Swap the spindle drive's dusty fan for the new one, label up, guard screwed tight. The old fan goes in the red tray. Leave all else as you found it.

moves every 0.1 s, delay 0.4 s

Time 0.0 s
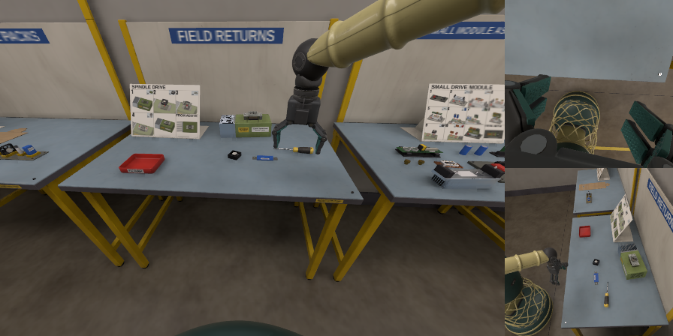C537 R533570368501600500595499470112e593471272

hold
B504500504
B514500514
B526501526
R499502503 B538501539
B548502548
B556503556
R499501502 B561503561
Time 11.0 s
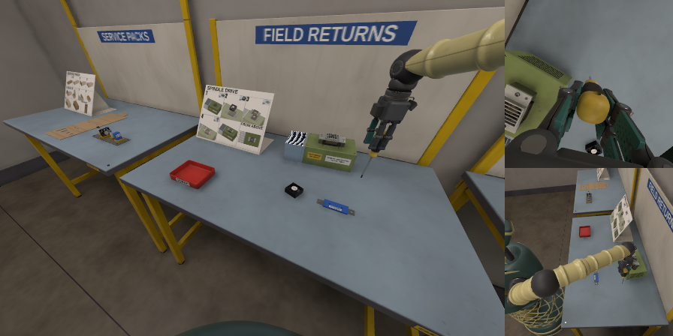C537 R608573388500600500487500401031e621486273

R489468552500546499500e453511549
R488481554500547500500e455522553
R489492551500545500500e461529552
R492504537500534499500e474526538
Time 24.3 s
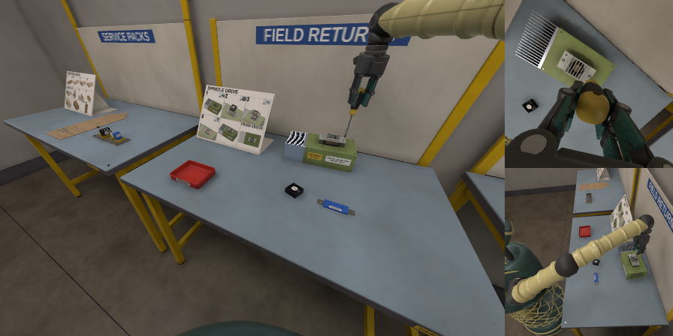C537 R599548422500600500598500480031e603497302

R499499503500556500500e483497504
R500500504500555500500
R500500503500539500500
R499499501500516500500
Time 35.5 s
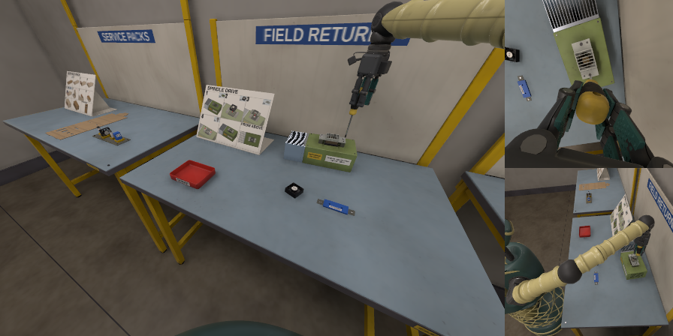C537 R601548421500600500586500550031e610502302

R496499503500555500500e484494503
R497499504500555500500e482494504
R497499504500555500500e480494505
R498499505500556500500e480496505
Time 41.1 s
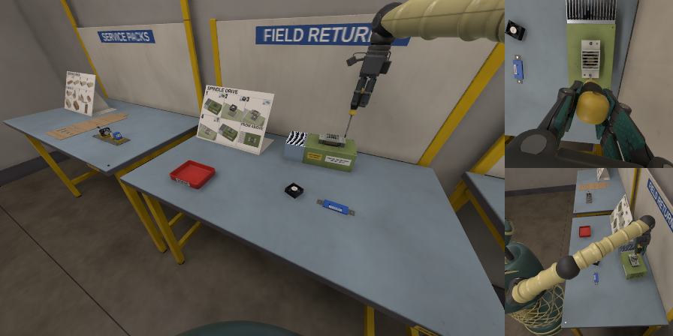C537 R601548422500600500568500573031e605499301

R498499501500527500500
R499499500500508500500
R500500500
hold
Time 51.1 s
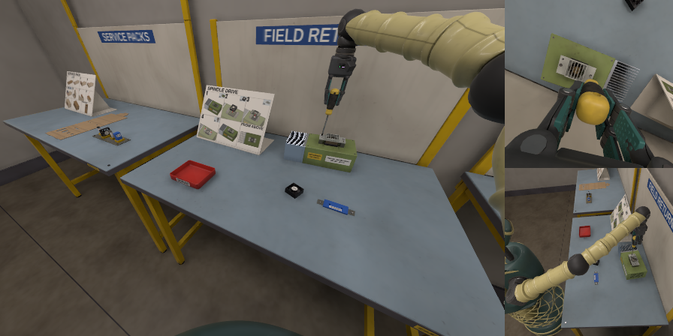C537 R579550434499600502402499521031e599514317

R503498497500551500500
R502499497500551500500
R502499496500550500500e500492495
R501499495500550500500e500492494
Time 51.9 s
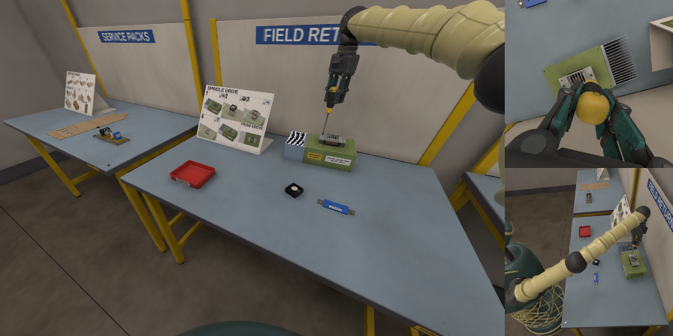C537 R581549433500600500458500591031e597510315

R497499497500553500500
R496499497500553500500e492490496
R495500498500553500500e491491497
R495500499500553500500e488491497
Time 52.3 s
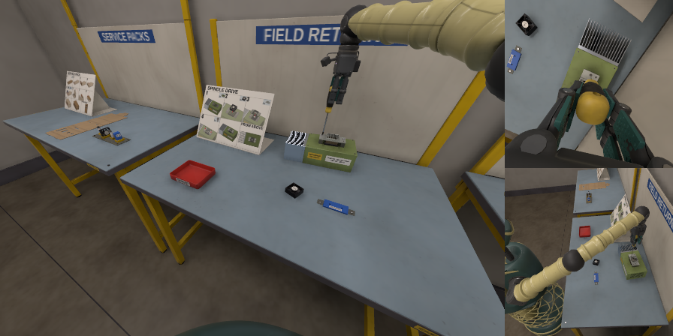C537 R581549431500600500534500594031e595505312

R495498500500553500500
R494499501500553500500
R495499501500553500500
R496499502500554500500
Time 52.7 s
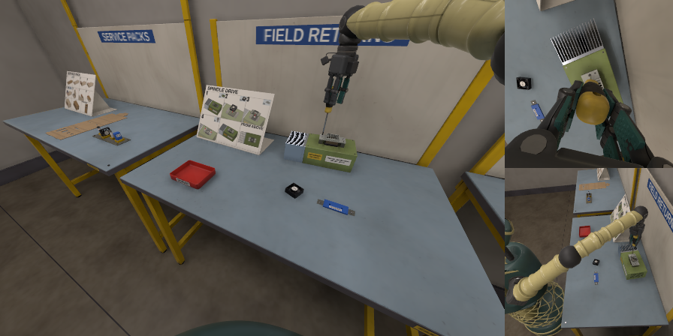C537 R579549430500600500591500541031e591501310

R496499503500555500500e484499504
R496500504499555500500
R498500505500555500500
R499499505500556500500
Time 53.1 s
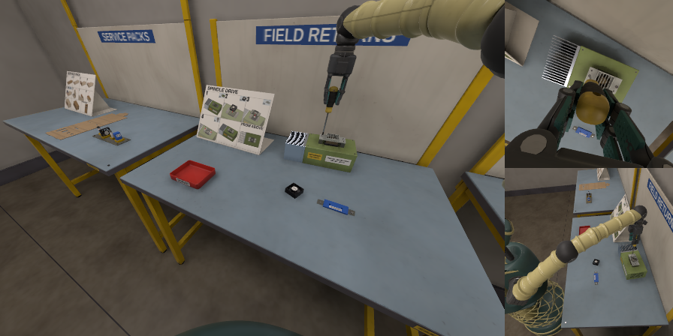C537 R577549430500600500593500462031e583497310

R500499504500556500500
R500500503500541500500
R500500501500518500500
R500499500
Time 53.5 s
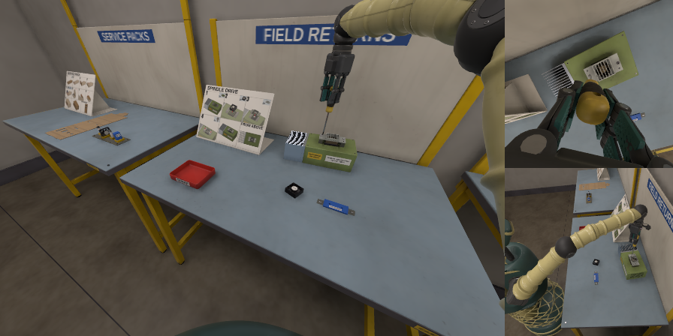C537 R576549432500600500534500406031e576497311

hold
hold
R499501500
R499501501
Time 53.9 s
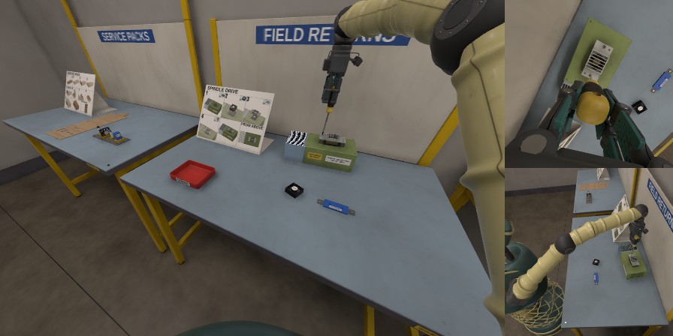C537 R576549433500600500476500403031e571497313

R499504501
R500507501
R500506499500486500500
R500504497500463500500e514498495
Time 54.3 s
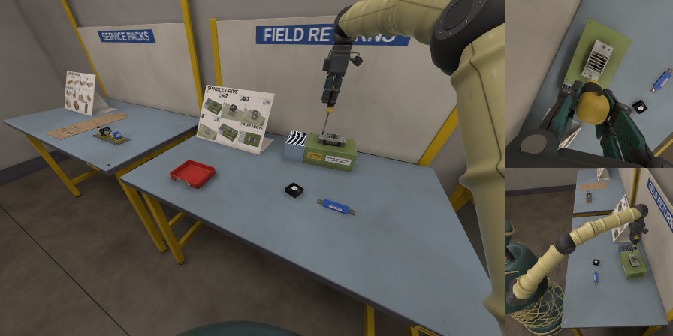C537 R576549433500600500476500403031e570497313

R500504495500449500500e519497494
R501503495500445500500e520499494
R502503495500444500500
R503503496500443500500
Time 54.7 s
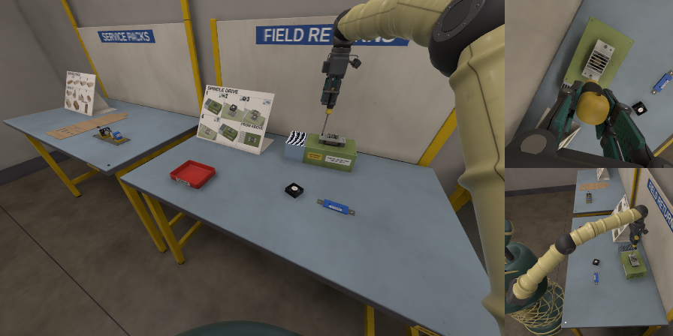C537 R576550433500600500484500401031e571498314

R504503496500444500500
R505503497499445500500
R505503498499446500500e520509501
R505503499499446499500e520510502
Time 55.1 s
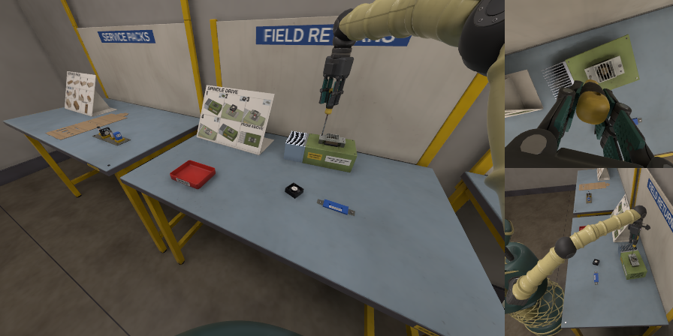C537 R576550431500600500560500420031e579497311

R506503499500446499500e518510503
R506503501499446500500
R506503502499446499500
R505503503500446499500
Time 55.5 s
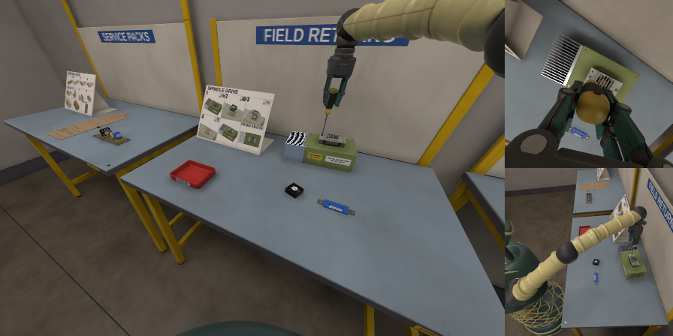C537 R578550430500600501599500490031e587498310

R504503503501446499500
R503503503501447499500e509511506
R502503504500448499500
R502503505500448499500
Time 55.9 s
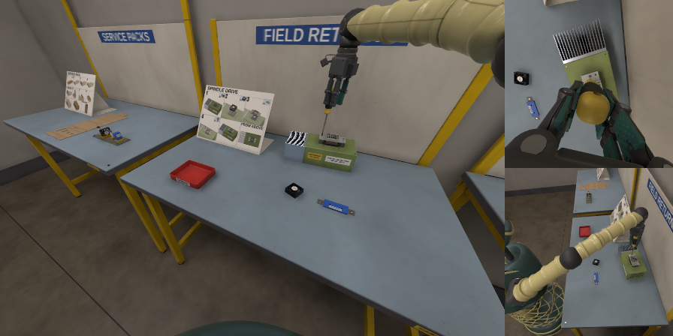C537 R580550430499600500576501565031e594503311

R501503505500448499500e505513507
R500503504500449499500e505513507
R499503504500449499500
R498503503500448499500
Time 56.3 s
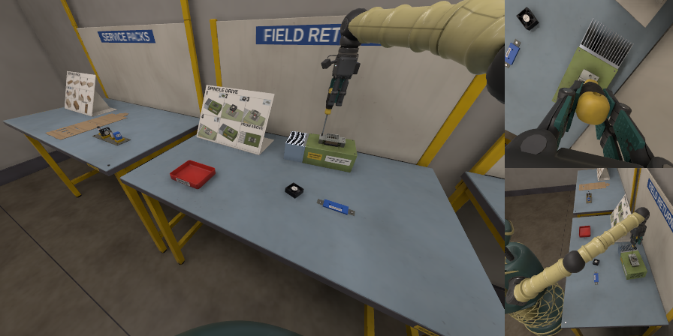C537 R581550432499600500506500600031e597508313

R497504503500448499500
R497504502500447499500
R498502501499457499500e501509505
R500498500
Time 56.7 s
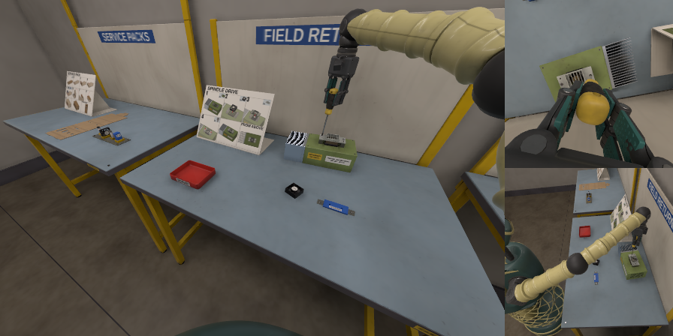C537 R581550434499600500435499576031e598513316

R502495499499506499500
R503494498499531499500
R504494497499546498500
R502498497499550499500
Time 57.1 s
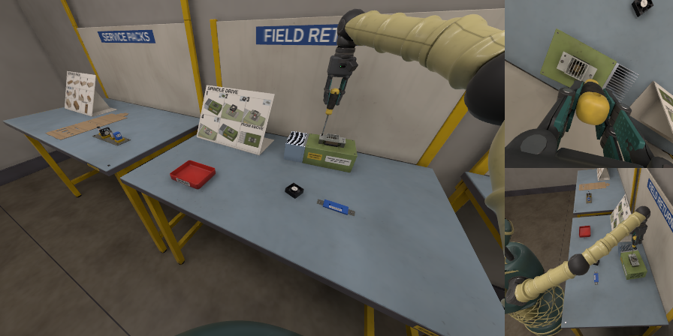C537 R579550435499600501401499513031e599515318

R503500496500551499500e502493494
R503499495500551500500
R501498495500551500500
R499499495500551500500
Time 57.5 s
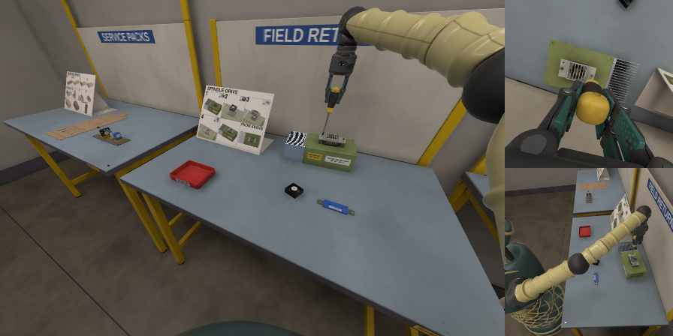C537 R580549434500600500412500548031e597514317

R498499495500550500500
R499499495500550500500e496490494
R498499496500551500500e495491495
R496499497500551500500e493490496
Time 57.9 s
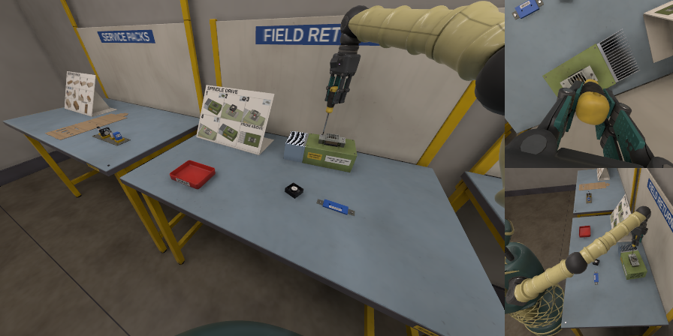C537 R582549432500600500471500596031e597510315

R495499497499552500500
R495499497499553500500
R494499499500553500500
R494499500500553500500
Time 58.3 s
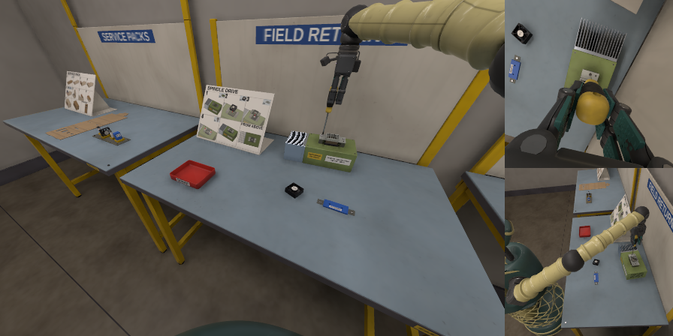C537 R581548430500600500546500589031e595505312

R494499500500553500500e487493499
R495500501500553500500e487495500
R496500502500554500500e484495501
R495499504500555500500e482496503
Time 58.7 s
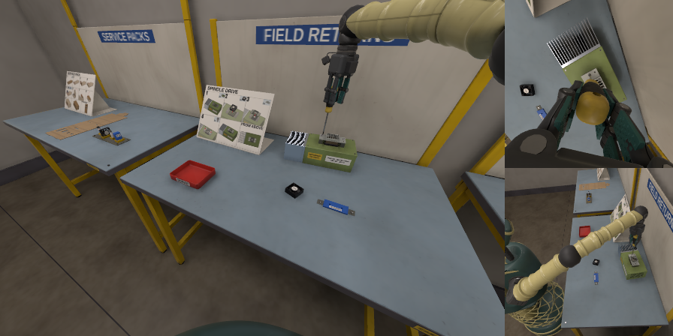C537 R579549430500600500596500530031e590500310

R496498504500555500500e481497504
R497500505500555500500e481500505
R499500505500556500500e483501506
R500500505500556500500e483501507
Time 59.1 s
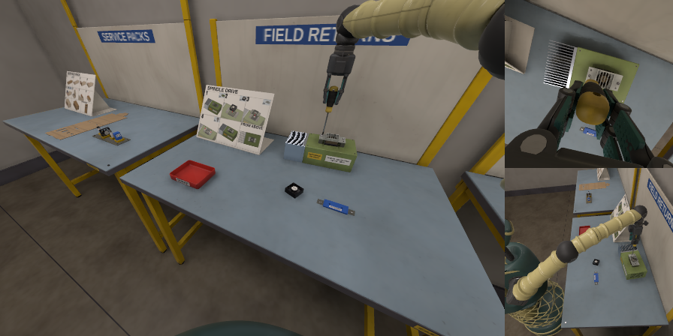C537 R577549430500600500587500451031e583498310

R500499504500549500500e486502507
R500499502500527499500
R500500501500508499500
R500499500500501500500
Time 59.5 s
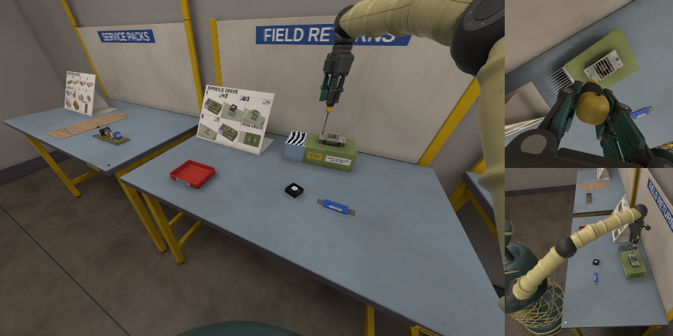C537 R576549432500600500521500402031e576497312

hold
R500500499
R499501500
R498503500
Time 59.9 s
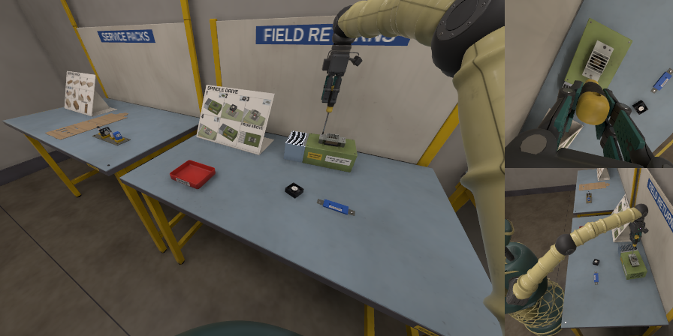C537 R576548434500600500476500403031e571498314

R498506500
R499507499500493500500
R499505497500472500500
R500504496500453500500
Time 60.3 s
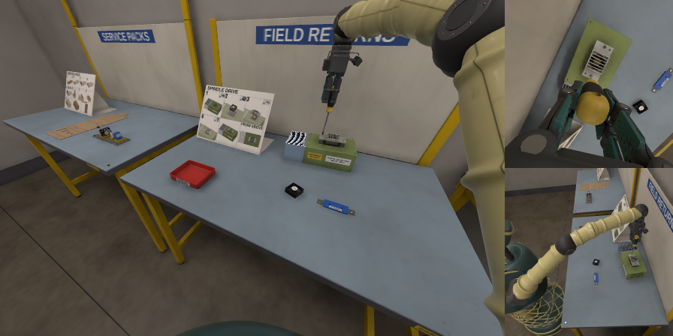C537 R576549434500600500476500403031e572498314

R501504495500445500500
R502503495500444500500e522500495
R503503496500444500500e524503496
R504503496499444501500
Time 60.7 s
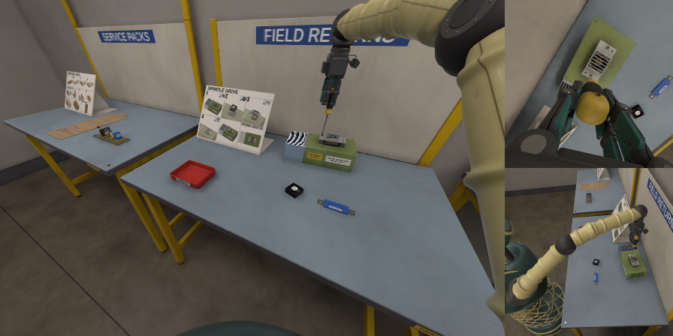C537 R576550433500600500494500400031e573497313

R504503497500444501500
R505503497500445500500
R505503498499446500500
R506503500499446500500e519511502
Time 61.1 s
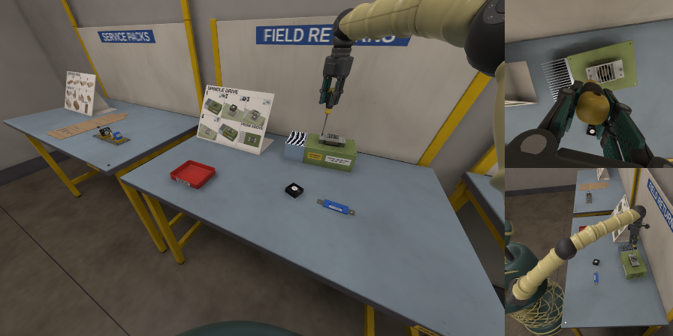C537 R576550431501600500570500428031e581497311

R506503501499446500500e519514503
R506503501500446500500
R505503502500446500500
R504503503500447499500
